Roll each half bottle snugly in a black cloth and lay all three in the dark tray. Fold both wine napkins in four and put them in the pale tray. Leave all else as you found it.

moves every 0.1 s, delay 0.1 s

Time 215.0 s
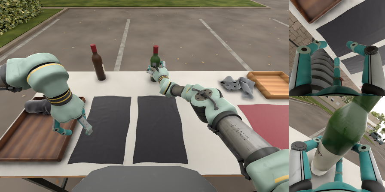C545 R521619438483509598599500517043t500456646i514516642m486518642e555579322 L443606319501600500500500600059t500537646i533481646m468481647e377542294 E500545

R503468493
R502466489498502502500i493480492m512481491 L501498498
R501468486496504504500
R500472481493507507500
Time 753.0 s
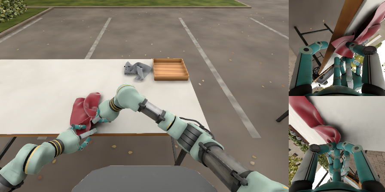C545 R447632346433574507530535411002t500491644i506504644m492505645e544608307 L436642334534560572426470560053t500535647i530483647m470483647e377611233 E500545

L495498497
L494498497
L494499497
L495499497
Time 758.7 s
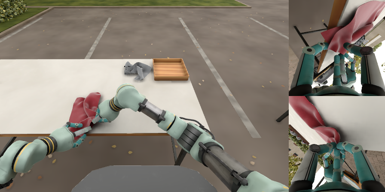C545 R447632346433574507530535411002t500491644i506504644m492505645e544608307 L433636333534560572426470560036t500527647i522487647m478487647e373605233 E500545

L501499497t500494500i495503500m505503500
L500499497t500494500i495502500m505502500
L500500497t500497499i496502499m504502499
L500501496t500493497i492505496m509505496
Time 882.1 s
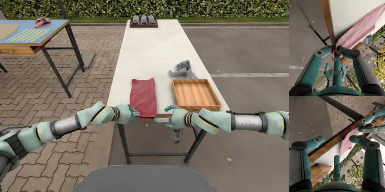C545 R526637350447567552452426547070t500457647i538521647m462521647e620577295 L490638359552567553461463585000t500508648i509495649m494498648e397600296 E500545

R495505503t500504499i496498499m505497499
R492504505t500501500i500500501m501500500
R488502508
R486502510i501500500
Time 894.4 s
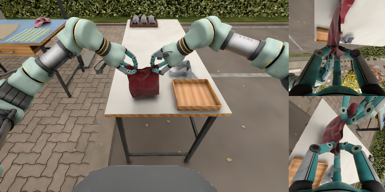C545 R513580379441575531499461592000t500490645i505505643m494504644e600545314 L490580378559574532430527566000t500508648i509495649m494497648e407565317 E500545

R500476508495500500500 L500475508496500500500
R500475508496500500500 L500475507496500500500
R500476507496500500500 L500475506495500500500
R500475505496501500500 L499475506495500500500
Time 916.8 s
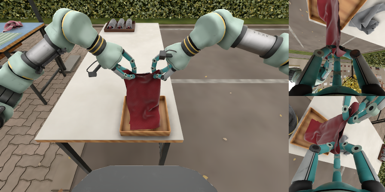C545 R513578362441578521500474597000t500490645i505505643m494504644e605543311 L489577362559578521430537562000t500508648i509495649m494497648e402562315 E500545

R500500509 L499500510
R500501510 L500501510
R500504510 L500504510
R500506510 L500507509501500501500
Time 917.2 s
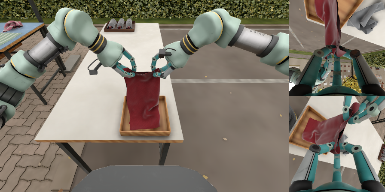C545 R513579366441578521500474597000t500490645i505505643m494504644e604544312 L489578366559578521430537561000t500508648i509495649m494497648e404562315 E500545

R500509509 L500510509
R500511508 L500512508
R500513508 L499513508
R500513508 L499514507
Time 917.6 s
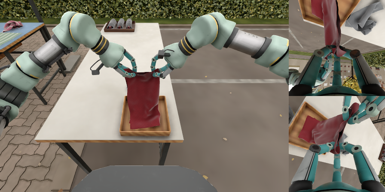C545 R513583369441578521500474597000t500490645i505505643m494504644e602546313 L489582369558578521430536562000t500508648i509495649m494497648e405564316 E500545

R500514507 L499514507
R500513507 L500514507
R500513506 L500513507
R500512507 L500512507
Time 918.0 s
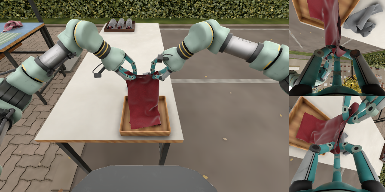C545 R513588372441578521500474597000t500490645i505505643m494504644e601549314 L489588372558578521430536562000t500508648i509495649m494497648e406567316 E500545

R500511507 L500512507
R500511507 L500513507
R501512506 L500513507
R501512506 L500512506
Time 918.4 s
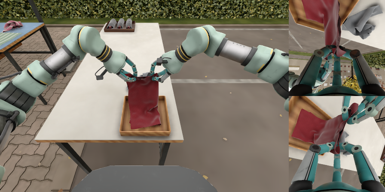C545 R513593375441578521500474597000t500490645i505505643m494504644e599552315 L489593376558578521430536562000t500508648i509495649m494497648e407570316 E500545

R501511506 L500511506
R500511506 L500512506
R500512506 L500513506
R501512506 L500513506
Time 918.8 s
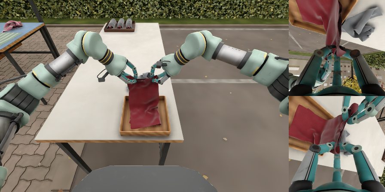C545 R513598378441578521500474597000t500490645i505505643m494504644e597555316 L489598378558578521430536562000t500507648i509495649m494497648e409572316 E500545

R501511505 L501511505
R501509503 L501509504
R501507502 L500506502
R501504501 L500504501
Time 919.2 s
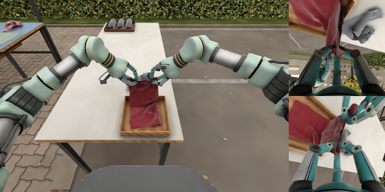C545 R513602380441578521500474597000t500490645i505505643m494504644e596557316 L489602380558578521430536562000t500508648i509495649m494497648e410574316 E500545

R500501500
hold
hold
hold
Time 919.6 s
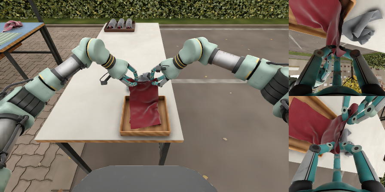C545 R513603381441578521500474597000t500490645i505504643m494504644e596558316 L489603381558578521430536562000t500508648i509495649m494497648e410574316 E500545

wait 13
R500501499501499500500 L500501498
R500503498 L500503498501499499500
R500506498502499500500 L500506497
R501507496503499500500 L500507495502499499500
R501508494503499500500 L500507492503499500500
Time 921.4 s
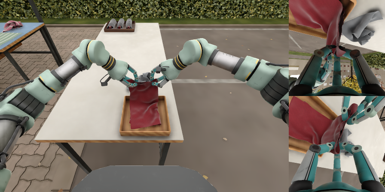C545 R513605381441578522499472596000t500490645i505505643m494504644e597559316 L489605381559578522430536561000t500508648i509495649m494497648e410576315 E500545

R501507491504499500500 L500507489504499500500
R501505488504499500500 L501505486505499500500
R501503485505498500500 L501503483504499500500
R501503483504499500500 L500503482504498500500
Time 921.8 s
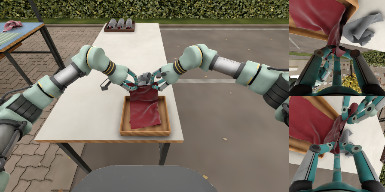C545 R514608378441577525498468595000t500490645i505504643m494504644e600561314 L490608377559576527429533562000t500508648i509495649m494497648e406580312 E500545

R501503482504499500500 L500503482504499500500
R501504483503499500500 L501505483503499501500
R501504484503499499500 L501505484503499501500
R501505485503500499500 L501506484503499502500
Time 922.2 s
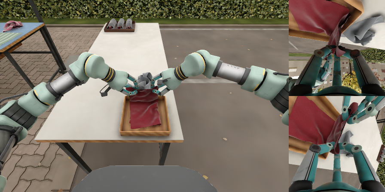C545 R514609372440575527496463593000t500490645i505504643m494504644e604563311 L490609371558575531428529563000t500508648i509495649m494497648e403583309 E500545

R501506485503500499500 L501506484503499502500
R501507485503500499500 L501506484
R501507485503500499500 L501507484502499501500
R501507485503500499500 L501507485502499501500
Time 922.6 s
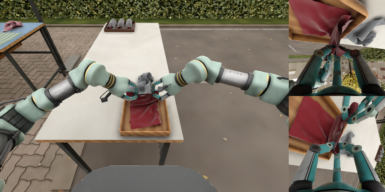C545 R514612367441575530496460591000t500490645i505504643m494504644e607564309 L490612366556575535426526562000t500508648i509495649m494497648e401586307 E500545

R501507486502500499500 L501507486503498501500
R501507486502500498500 L501508486502498502500
R501508487 L502508486
R501509487501500498500 L502508486501499502500
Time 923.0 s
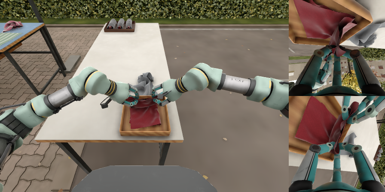C545 R515615363443575533495457590000t500490645i505504643m494504644e609566308 L491615361554575538425523562000t500508648i509495649m494497648e400588305 E500545

R501509488 L501509487501499502500
R501509487501500498500 L501509487500498502500
R501509488 L501509487500498502500
R500510488501500498500 L501510487
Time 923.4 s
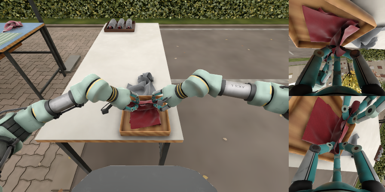C545 R515619359444576533494457590000t500490645i505504643m494504644e610567306 L491619357551576539423521560000t500507648i509495649m494497648e399590304 E500545

R500510488 L501510487501499502500
R500510488500500498500 L501510488500499502500
R501510488500501497500 L501510488500499503500
R501510488500501497500 L501510488499499503500
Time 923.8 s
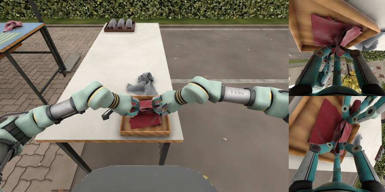C545 R515623355446577534494456590000t500490645i505504643m494504644e611569306 L491623353549577540422519559000t500508648i509495649m494497648e399593303 E500545

R500510488499501497500 L501510489499499503500
R500509490499501498500 L500509490499499502500
R500508491499501498500 L500508491499499502500
R500506493 L500506493
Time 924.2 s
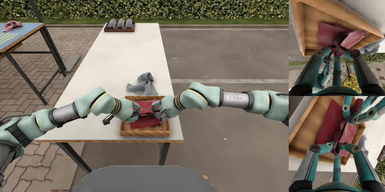C545 R515627351449579534493457590000t500490645i505504643m494504644e610571306 L492627349546579540420517558000t500507648i509495649m494498648e400594302 E500545

R500504495 L500504495500499501500
R500502497500500499500
hold
hold
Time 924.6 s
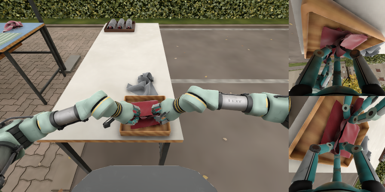C545 R515629350450580534493458590000t500490645i505504643m494504644e610572306 L492629348545580540420516557000t500507648i509495649m494498648e400595302 E500545

R500498499
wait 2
R500499498 L500499498
L500500498
R500500496 L500501497499500500500
R500501496500501500500 L500501496
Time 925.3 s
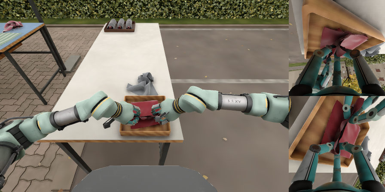C545 R515629349450580534493458590000t500490645i505504643m494504644e610572306 L492629348545580540420516557000t500507648i509495649m494498648e400595302 E500545

R500502495 L500502495
R500502494499501500500 L500502494499500501500
R500502494 L500503494
R500502495 L500502495
